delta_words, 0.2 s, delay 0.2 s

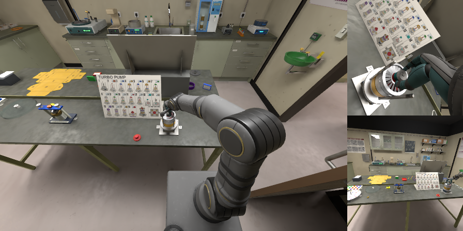R -30 525 466, 0 100 4, -38 -4 93, 21, tips 13 16 105, 13 63 105, 5 37 62. Base. Head 0 50. Camera 689, 0 77 64, 100 0 0

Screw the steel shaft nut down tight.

R left 1 up 1 away 1 ccw 34 tipleft 1 open 1t500500500i500500500m500500500 B500500500
